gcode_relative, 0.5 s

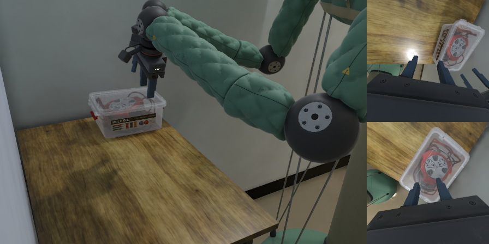R 708 -253 968, 24 24 -94, 92 -35 15, 41. L 681 -44 980, 11 -30 -95, 37 -88 31, 50. Camera 657 898 1326, -8 -90 -44, -100 8 3

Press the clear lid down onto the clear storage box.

T1 G91 G1 X65.2 Y11.6 Z-43.0 A0.2 B-0.3 C-0.1 S33.4
T2 G91 G1 X0.5 Y0.2 Z-0.3
